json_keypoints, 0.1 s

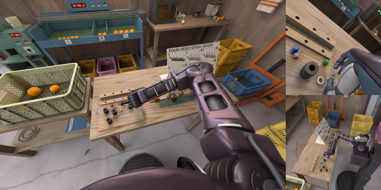R 469 -25 46, 0 0 -100, 99 -17 0, 15, tips 14 20 90, 14 58 91, 6 36 62, -8 34 55, -18 33 50. Base. Head -9 52. Camera 126 -12 567, 61 -10 -79, -16 -99 0
{"arm": {"points": [468.7, -24.7, 165.7, 451.9, -22.0, 45.6, 486.1, -27.9, 45.7], "thumb": [14.2, 20.0, 90.4], "index": [14.5, 58.3, 91.3], "middle": [5.6, 36.5, 62.0], "ring": [-8.3, 33.7, 55.2], "little": [-18.0, 32.8, 49.8]}, "base": [0.0, 0.0, 0.000], "head": [-0.160, 0.908]}

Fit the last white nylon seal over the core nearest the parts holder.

{"arm": {"points": [468.4, -22.4, 161.9, 451.3, -19.1, 41.9, 485.6, -25.9, 41.9], "middle": [5.6, 36.5, 61.9], "ring": [-8.3, 34.1, 54.8], "little": [-17.9, 32.4, 49.6]}, "base": [-0.2, 0.1, 0.000]}
